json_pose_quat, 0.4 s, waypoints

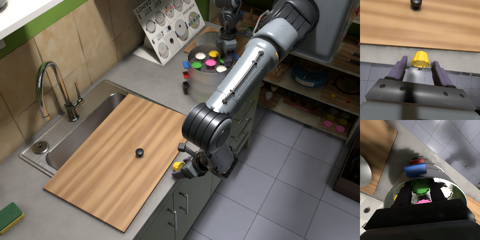R 333 -73 161, 0 0 -100, -71 70 0, 44. L 248 422 23, 61 -3 -79, -5 -100 0, 64. Base. Camera -164 1062 1138, 36 -56 -74, -85 -53 -1
{"right": {"position": [0.333, -0.073, 0.161], "rotation": [0.001, -0.387, 0.922, 0.000], "gripper": 0.044}, "left": {"position": [0.248, 0.422, 0.023], "rotation": [0.008, 0.945, -0.025, 0.325], "gripper": 0.064}, "base": [0.000, 0.000, 0.000]}

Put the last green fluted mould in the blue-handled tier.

{"right": {"gripper": 0.055}, "left": {"gripper": 0.012}}
